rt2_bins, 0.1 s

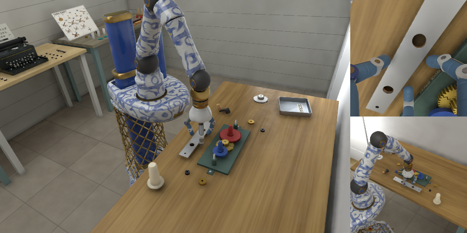R 440 -11 865, -2 -1 -100, 93 37 -2, 61, tips 0 -39 146, 33 19 146, -33 19 146. Base. Camera 1027 -524 1504, -68 46 -57, 60 79 -8

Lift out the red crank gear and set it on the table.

0 133 133 137 128 128 128 147 128 129 128 128 128 128 129 128 128 128 128 128
